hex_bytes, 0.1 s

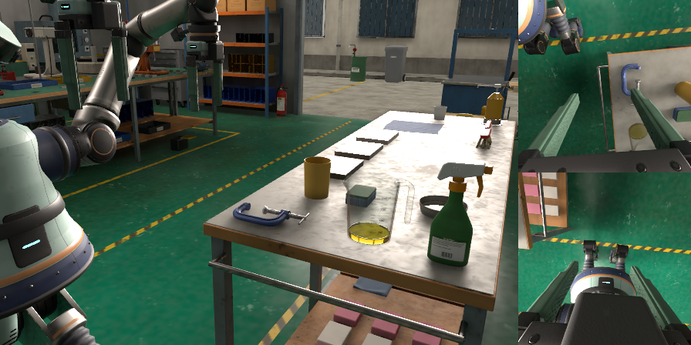R -242 98 678, 0 100 0, -50 0 -87, 80. L -121 162 1022, 0 100 0, 50 0 87, 80. Camera 1297, 0 31 95, 100 0 0

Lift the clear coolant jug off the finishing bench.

800800800800800800000800800800800800800000
